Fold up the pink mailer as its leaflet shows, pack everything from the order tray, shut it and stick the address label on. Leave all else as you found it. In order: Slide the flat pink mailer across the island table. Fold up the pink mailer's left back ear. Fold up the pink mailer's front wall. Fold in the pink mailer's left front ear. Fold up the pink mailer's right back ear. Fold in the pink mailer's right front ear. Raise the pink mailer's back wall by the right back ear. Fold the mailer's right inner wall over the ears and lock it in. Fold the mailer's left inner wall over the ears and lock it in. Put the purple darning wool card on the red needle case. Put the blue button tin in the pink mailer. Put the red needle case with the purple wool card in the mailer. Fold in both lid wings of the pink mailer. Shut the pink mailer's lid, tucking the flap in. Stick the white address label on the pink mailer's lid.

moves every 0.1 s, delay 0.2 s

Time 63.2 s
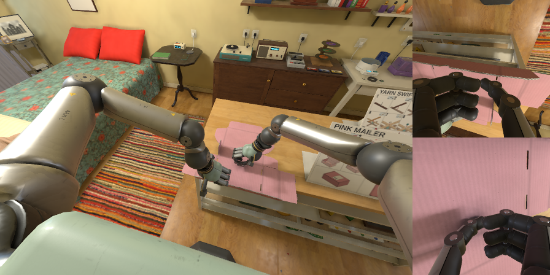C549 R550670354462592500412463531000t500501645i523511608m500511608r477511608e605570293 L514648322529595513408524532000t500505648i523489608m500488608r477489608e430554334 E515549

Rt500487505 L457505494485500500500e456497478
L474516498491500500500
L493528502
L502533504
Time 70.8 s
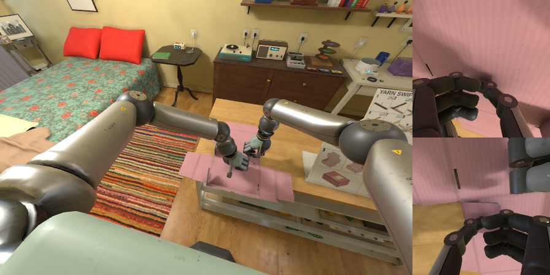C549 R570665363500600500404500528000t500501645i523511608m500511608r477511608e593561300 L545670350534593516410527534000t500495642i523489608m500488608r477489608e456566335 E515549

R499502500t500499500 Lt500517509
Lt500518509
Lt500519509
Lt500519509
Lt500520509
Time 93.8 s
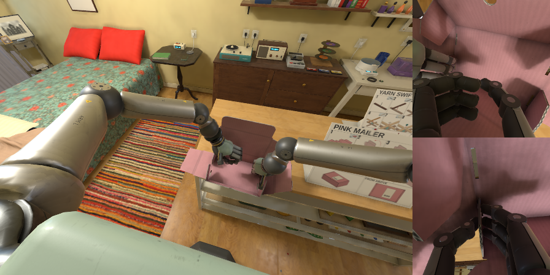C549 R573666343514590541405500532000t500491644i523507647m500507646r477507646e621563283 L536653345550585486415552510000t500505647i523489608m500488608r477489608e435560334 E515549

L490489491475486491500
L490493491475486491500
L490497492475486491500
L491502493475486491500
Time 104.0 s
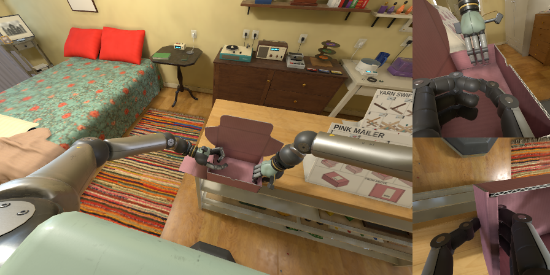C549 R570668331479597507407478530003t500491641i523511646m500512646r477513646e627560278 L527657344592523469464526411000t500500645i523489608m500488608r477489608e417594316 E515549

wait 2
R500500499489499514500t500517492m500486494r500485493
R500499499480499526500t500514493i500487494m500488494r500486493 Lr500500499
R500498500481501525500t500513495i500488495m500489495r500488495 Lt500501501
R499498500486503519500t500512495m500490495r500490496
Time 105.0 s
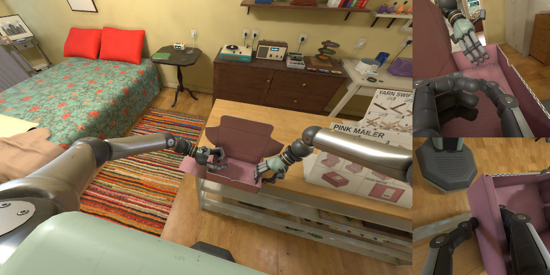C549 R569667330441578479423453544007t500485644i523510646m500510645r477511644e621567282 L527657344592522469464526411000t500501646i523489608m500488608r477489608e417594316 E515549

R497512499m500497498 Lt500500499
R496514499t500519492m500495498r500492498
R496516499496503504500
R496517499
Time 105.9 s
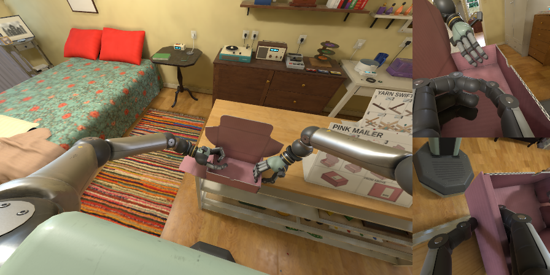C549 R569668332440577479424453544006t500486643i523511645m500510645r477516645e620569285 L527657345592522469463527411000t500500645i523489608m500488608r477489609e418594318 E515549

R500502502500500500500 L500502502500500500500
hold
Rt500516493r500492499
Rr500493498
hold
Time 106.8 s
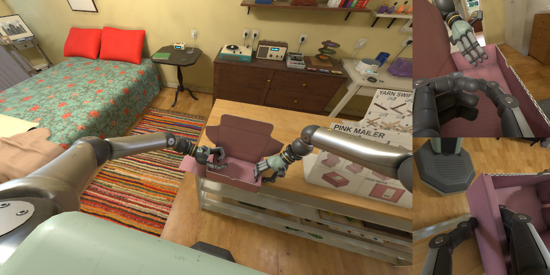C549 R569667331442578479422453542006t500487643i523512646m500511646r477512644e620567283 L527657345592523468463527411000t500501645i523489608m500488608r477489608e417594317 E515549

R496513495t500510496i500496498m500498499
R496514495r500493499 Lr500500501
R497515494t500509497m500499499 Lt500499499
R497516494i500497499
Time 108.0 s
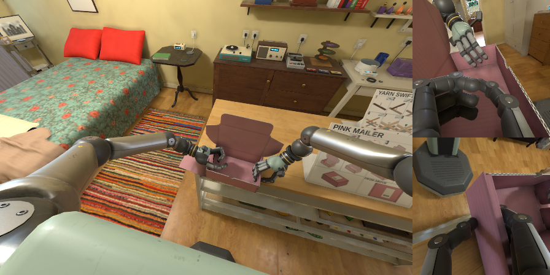C549 R569668332439577479424452544007t500486643i523512646m500511645r477519646e619569284 L527657345592523468463527411000t500499644i523489608m500488608r477489608e418594318 E515549

R495517498i500494498m500496499
R495517498
R496517498r500488497
hold
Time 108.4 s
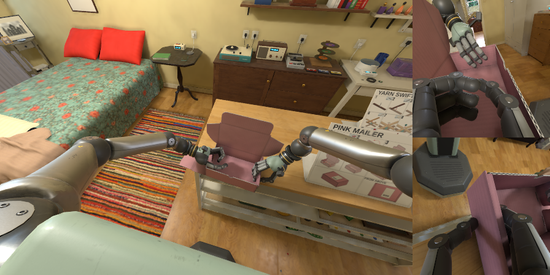C549 R568668333439576479424452545006t500487642i523512646m500511645r477518646e619569285 L527657345592523468463526411000t500500645i523489608m500488608r477489608e418594318 E515549

hold
hold
R500502502500500500500 L500502502500500500500
hold
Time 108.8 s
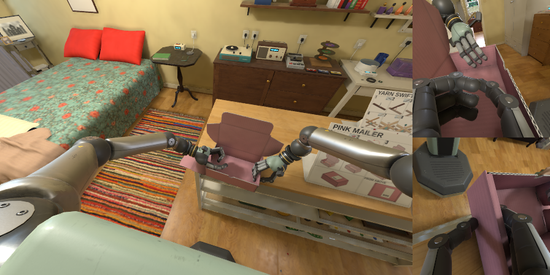C549 R568669333439577479424452545006t500487642i523512646m500511645r477517645e618570285 L527657345592523468463526411000t500500645i523489608m500488608r477489608e418594318 E515549

Rt500512495i500492497m500495498r500493499
Ri500493497r500494499
hold
Lt500500499
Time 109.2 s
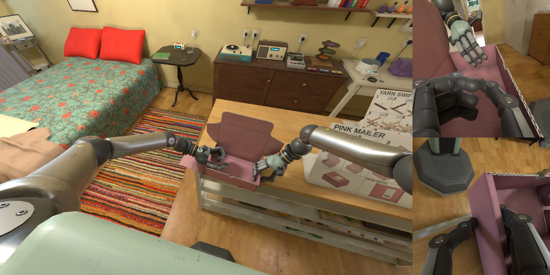C549 R568668333441578479423453543006t500487643i523513646m500511646r477513645e619568284 L527657345592523468463526411000t500500645i523489608m500488608r477489608e418594317 E515549

R500501498499502502500t500508497i500495498m500497499r500496499
R502491499499507502500t500502500i500499500m500499500r500499500
R504483499499510502500t500499500i500501500m500501500r500501500
R504486499500507502500
R502493499502502499500t500502499i500502500m500501500r500501500 L499499499500500499500t500500501
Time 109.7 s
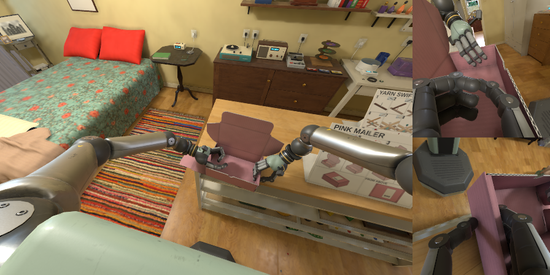C549 R568667332440578481425453546008t500486644i523513647m500512646r477513645e621568282 L527657344592523468463526411000t500500644i523489608m500488608r477489608e418593316 E515549

R499492500507498491500t500501499m500501500r500501500 L497490505500501499500
R498485501512496484500t500498499i500504500m500503499r500504500 L495481511500502499500
R498480500515496481500t500494500i500507500m500508500r500506501 L492479512501503499500
R498476500516497481500t500493501i500506500m500507500 L484483512503503499500
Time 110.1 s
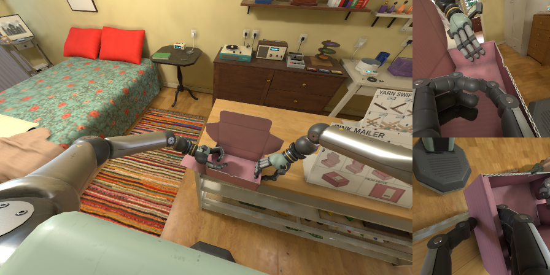C549 R569662332444581487424455547012t500484644i523515647m500514646r477515645e626565277 L526655345592523467462526411000t500500645i523489608m500488608r477489608e417593317 E515549

R497469501516498481500 L470488514509504499500
R492467505517499484500e503473500 L458493515513505500500
R480475515515499492500e495484507 L454496514514505501500
R470486524513499498500 L455497513515505501500
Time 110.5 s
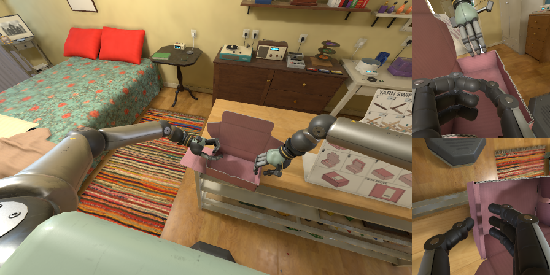C549 R568650334469595506411469534024t500479644i523521647m500520646r477520646e631555274 L519648352590524465458532415000t500500645i523489608m500488608r477489608e414586320 E515549

R468501526510499501500 L466499510515505500500
R471514523507500501500 L476501505515506500500
R478527518r500501501 L480500503516506501500
R486538512501500501500 L480500503516505501500
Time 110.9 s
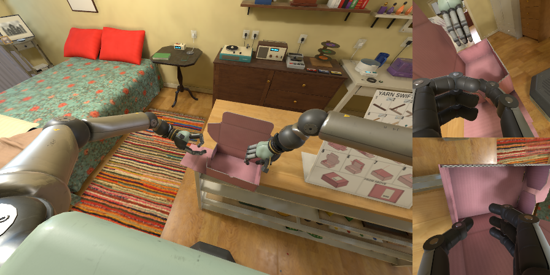C549 R558645343476594524409469527025t500478644i523521647m500521646r477520646e627553278 L501647357588533465452550428000t500500645i523489608m500488608r477489608e408576320 E515549

R494544507r500501500e486524509 L480501503516506501500
R499542503e490520505 L481501503516506501500
R501531501 L480501503517505500500
R501519500 L480500502517505500500
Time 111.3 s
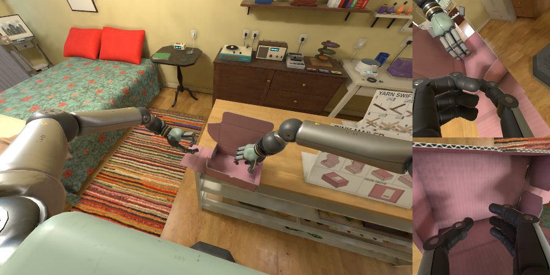C549 R551659350475593527409468527025t500478644i523521647m500521646r477522647e620562284 L492647359584542466446565446000t500500645i523489608m500488608r477489608e404569320 E515549

L480501502516506501500
R500503498 L483501502514505501500
L490501501
L497500499502501500500
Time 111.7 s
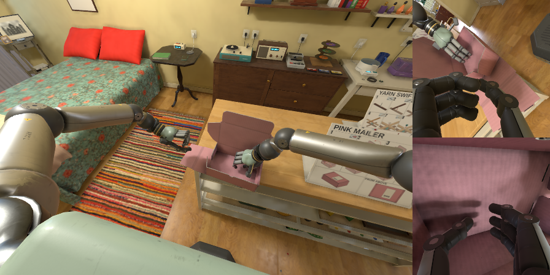C549 R551668351475593527409468527025t500478644i523521647m500521646r477522646e618567285 L483647361581551471442575469000t500500645i523489608m500488608r477489608e399564318 E515549

hold
hold
hold
R500500499
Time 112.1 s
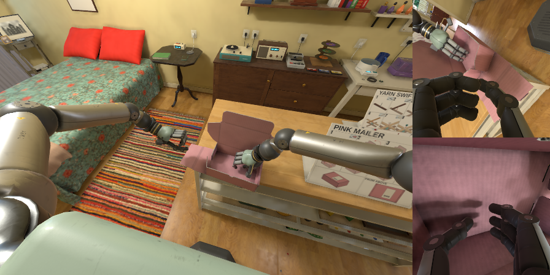C549 R551668350475593527409467527025t500478644i523521647m500521646r477522646e618567285 L480647361580553473441577475000t500500645i523489608m500488608r477489608e397562317 E515549

R500499498 L501500498
L502500497
hold
L500501499
hold
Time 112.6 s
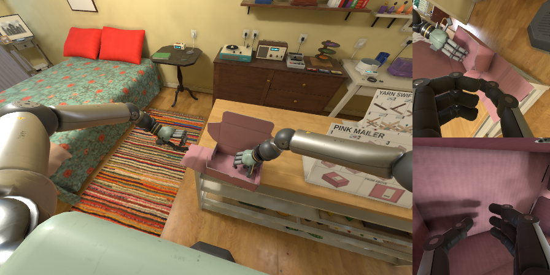C549 R551668350475593527409467527025t500478644i523521647m500521646r477522646e618567285 L480647361580553473441577475000t500500645i523489608m500488608r477489608e397562317 E515549

hold
Lt500506502i500498507m500499507r500498507
Lt500527507i500487525m500487525r500487525
Lt500549507i500461538m500462538r500461538
Lt500559501i500444530m500444530r500444530
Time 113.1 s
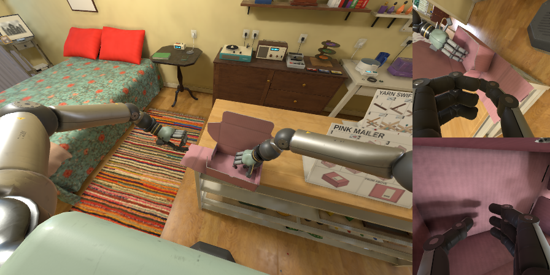C549 R551668350475593527409467527025t500478644i523521647m500521646r477522646e618567285 L480647361580553473441577475000t500502646i523488612m500488612r477488612e397562317 E515549

Lt500552494i500451513m500451513r500451513
Lt500535493r500472501
Lt500521493i500489498m500489498
Lr500496499
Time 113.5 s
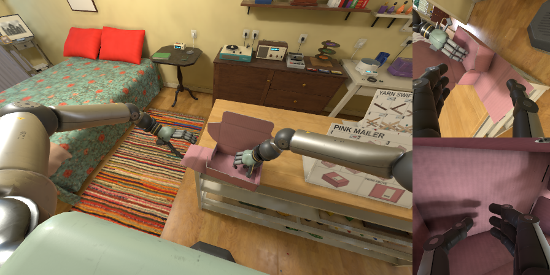C549 R551668350475593527409467527025t500478644i523521647m500521646r477522646e618567285 L480647361580553473441577475111t500561650i523433648m500432648r477432648e397562317 E515549

Lt500504498i500501500m500501500r500500499
R501498499 L489509500504501500500i500501500m500501500r500501500
R501495500 L474522502509503500500t500495501i500504501m500504501r500503501
R500495500 L465530502511504501500t500499499i500502500m500502500r500502500
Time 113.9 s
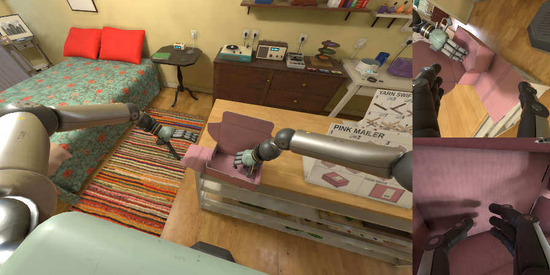C549 R551668350475593527409467527025t500478644i523521647m500521646r477522646e618567285 L480647361580553473441577476126t500574646i523428647m500428647r477427646e397562317 E515549

L464531502512504501500t500497499i500504500m500504500r500505500
L463531502512504500500t500498499i500504500m500504500e499506498
L464531502512504500500t500497500i500504500m500504500r500504500
L467530502512504501500t500496500i500504500m500504500r500504500
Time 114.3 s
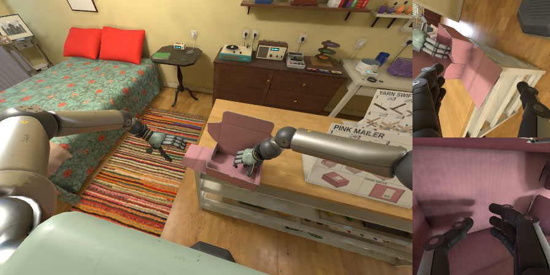C549 R551666350475593527409468527025t500478644i523521647m500521646r477522646e618566285 L465660362579558478440579493122t500571645i523432647m500432647r477431647e396565316 E515549

L469533501512504501500i500504500m500504500r500504500
L481536500509503500500t500497500i500504500m500504500r500504500
L494540497t500497500i500504500m500504500r500504500
L508539494t500497500i500504500r500504500
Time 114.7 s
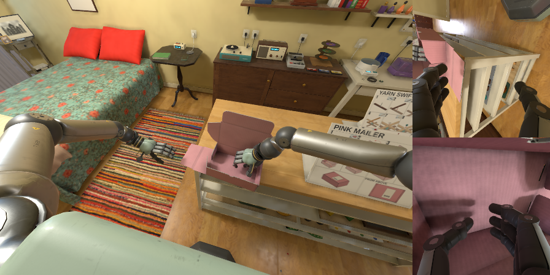C549 R551666350475593527409468527025t500478644i523521647m500521646r477522646e618566285 L450674363577561483439579510112t500567645i523437647m500437647r477437647e397569315 E515549

L517532492501500501500t500496500i500504500m500503500r500504500
L526520489t500494500i500504500m500504500r500504500
L533507488t500496500i500504500r500504500
L526488491t500494500i500504500m500504500r500504500
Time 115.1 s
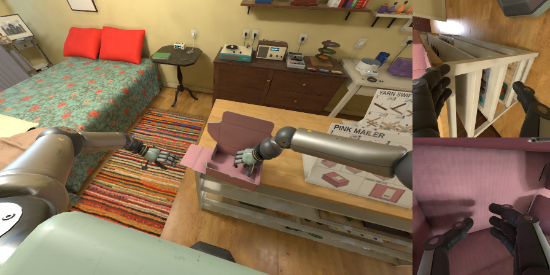C549 R551666350475593527409468527025t500478644i523521647m500521646r477522646e618566285 L455690361577562484439578512105t500563646i523442647m500441647r477441647e404582315 E515549

L513470496t500497500i500504500m500504500r500504500
L507460499t500495500i500504500m500504500r500504500
L510457499500501500500t500492500i500504500m500504500r500504500
L516456499500503500500t500490500i500504500m500504500r500504500e491470503
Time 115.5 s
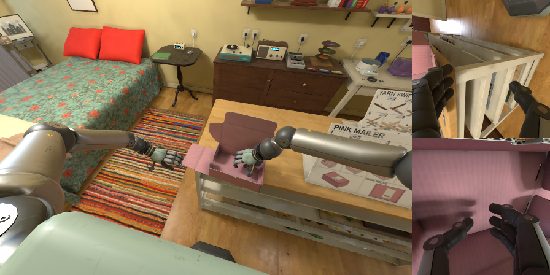C549 R551666350475593527409467527025t500478644i523521647m500521646r477522646e618566285 L464680358577562484439578513093t500557646i523447647m500447647r477446647e398574314 E515549

L521459499499505500500i500504500m500504500r500504500
L528462500500505499500t500493500i500504500m500504500r500505500
L532467498500505500500i500504500m500504500r500505500
Rt500499501 L537471497500505500500t500494500i500504500m500504500r500505500
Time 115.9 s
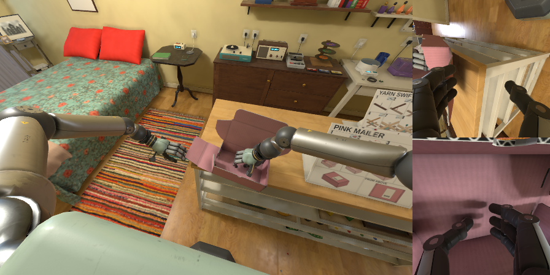C549 R551666350475593527409468527026t500478644i523521647m500521646r477522646e618566285 L472663358576562481440578515079t500549646i523451647m500452647r477451647e396564315 E515549

L543475496500505500500t500494500i500505500m500504500r500505500
L546482494499505500500t500494499m500504500r500505500
L548488492500505500500t500500499i500505500m500504500r500505500e523497516
Rt500499500 L540495492501504502500t500499500i500505500r500504500e522496514
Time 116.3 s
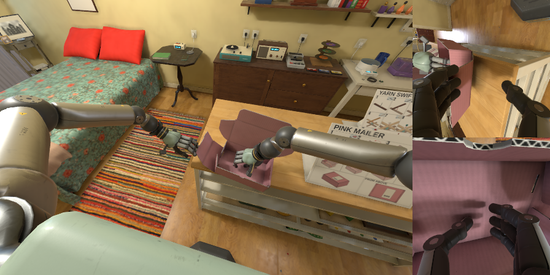C549 R551666350475593527409468527026t500477645i523521647m500521646r477522646e618566285 L488651357574562475441578520067t500543646i523456647m500459647r477457647e399559319 E515549

L529499495502503505500t500497500i500502500m500501500r500501500
L521504497503501507500t500491499i500503500m500502500r500503500
L520506498504500509500t500486498i500505499m500506499r500505499
L520510498504500511500t500479496i500510499m500511499r500510499
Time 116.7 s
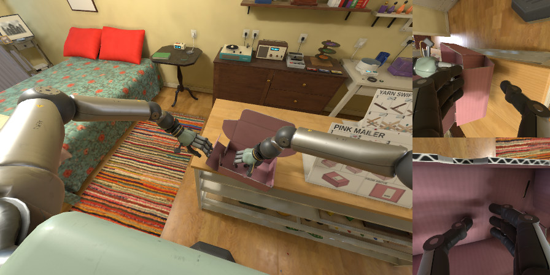C549 R551666350475593527409468527027t500476645i523521647m500521646r477522646e618565285 L504649355570566472439575524060t500541645i523461647m500464647r477462647e408557325 E515549

Rt500501500 L521513497505500512500t500481495i500512498m500512498r500512498
L518514496507500517500t500505501i500502500m500498500r500500501
L512512496510500524500t500508503i500501501m500497501r500499501
L507511497511500526500e548479515
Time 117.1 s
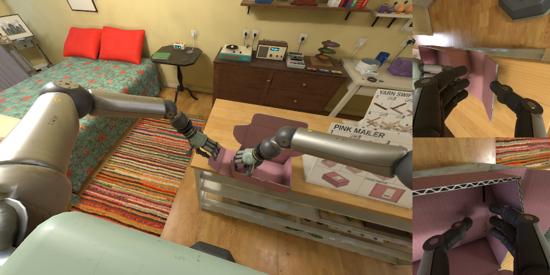C549 R551666350475593527409468527027t500476645i523521647m500521646r477522646e618566285 L512654354557579477427562529030t500522642i523471645m500474645r477472645e418556329 E515549

L503512498510500524500t500502501i500500501
L500512500508499519500t500498500i500503500m500504500r500504500
L498512500506499514500t500497500i500502500m500502500r500502500
L498513500505500513500t500494499i500503499m500503499r500503499
